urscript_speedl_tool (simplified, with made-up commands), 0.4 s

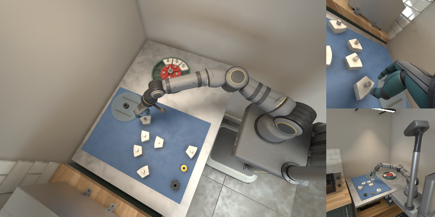R -182 762 261, 0 100 0, -93 0 -36, 16, tips 13 19 105, 13 60 105, 5 37 62. Base. Camera 855, -10 93 36, 99 10 0

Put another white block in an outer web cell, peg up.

speedl(in_tool([0.003, 0.002, 0.024, 0.00, 0.00, 0.00]), a=5)
rq_move(202)
set_thumb([0.000, 0.000, 0.000])
set_index([0.000, 0.000, 0.000])
set_middle([0.000, 0.000, 0.000])
set_base([0.000, 0.000, 0.000])
